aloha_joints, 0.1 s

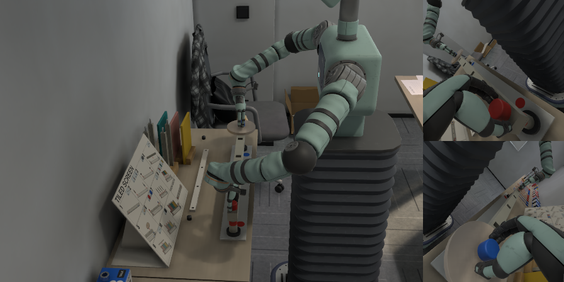R joints 28 67 -51 96 124 -66 -60, 362 -285 146, 0 0 -100, -4 100 0, 43, tips 13 11 104, 18 67 105, 4 67 105. L joints 37 66 -63 90 132 -68 -72, 364 288 133, 0 1 -100, 20 98 0, 42, tips 13 -12 104, 18 -67 105, 4 -67 106. Torso joints 413. Base. Camera 252 1640 1146, 11 -86 -49, -99 -10 -4
[0.645, 1.157, -1.100, 1.563, 2.312, -1.189, -1.258, 0.53, 0.013, -0.012, 0.104, 0.018, -0.067, 0.105, 0.004, -0.067, 0.106, 0.491, 1.167, -0.888, 1.667, 2.171, -1.159, -1.051, 0.53, 0.013, 0.011, 0.104, 0.018, 0.067, 0.105, 0.004, 0.067, 0.105, 0.413, 0.000, 0.000, 0.000]

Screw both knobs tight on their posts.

[0.550, 1.254, -1.086, 1.719, 2.112, -0.797, -0.976, 0.53, 0.013, -0.011, 0.104, 0.018, -0.067, 0.105, 0.004, -0.067, 0.106, 0.616, 1.069, -0.946, 1.528, 2.320, -1.530, -1.279, 0.54, 0.013, 0.011, 0.104, 0.018, 0.066, 0.105, 0.004, 0.067, 0.105, 0.413, 0.000, 0.000, 0.000]
